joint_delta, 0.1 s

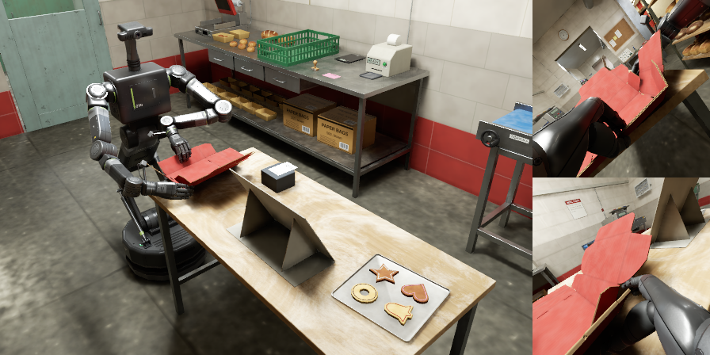R joints 54 20 -33 38 108 -72 -24, 593 -116 858, -37 78 -51, 88 47 8, 96, tips 16 -12 123, 20 106 124, 4 106 125, -12 107 121, -28 103 103. L joints 64 22 -105 129 -10 -102 95, 380 8 865, 45 -2 -89, -88 14 -45, 4, tips 15 -34 125, 21 -53 126, 4 -52 126, -12 -52 122, -28 -58 109. Torso joints 289. Base. Camera 2184 -840 1879, -69 52 -50, 62 78 -4

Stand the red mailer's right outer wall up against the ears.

R491498501516508478497500t500500500i500500500m500500500r500500500l500501499 L520515555496622540484496t502485494i499510495m501503497r500504500l501508500 B500500500
